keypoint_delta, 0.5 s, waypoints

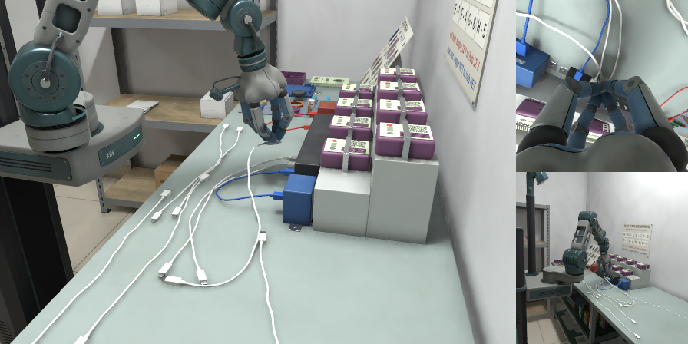R 33 362 949, 26 96 8, 39 -18 90, 3, tips 0 -13 156, 19 0 159, 0 9 157, -10 0 157. Base. Camera 1276, 0 44 90, 100 1 0

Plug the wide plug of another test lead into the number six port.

R529479590481502485491505468t500506496i485500492m500488493r512500493 B500500500
